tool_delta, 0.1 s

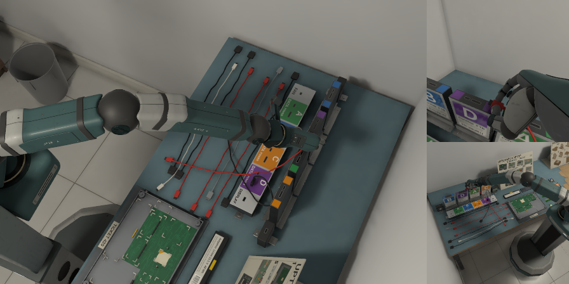R 186 1273 641, 25 84 48, 88 1 -48, 2, tips 17 35 106, 19 59 108, 7 45 63. Base. Camera 1431, -7 89 45, 100 7 0

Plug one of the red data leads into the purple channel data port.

R497500504499501499498t501506497i500493496m500500501 B500500500
